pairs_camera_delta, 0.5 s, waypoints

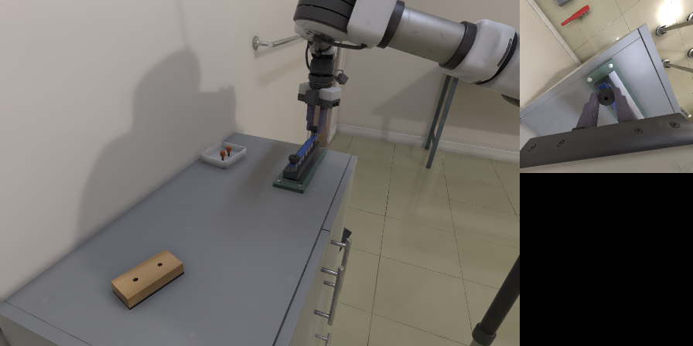R 161 -133 950, -3 88 47, 73 34 -59, 26. Base. Camera 419, 3 -88 -48

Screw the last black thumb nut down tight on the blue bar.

position x=-1 y=+7 z=+4 rotation rx=+0.3 ry=+5.0 rz=+2.8 grip=-26 | base forward=+0 left=+0 turn_left=+0.0
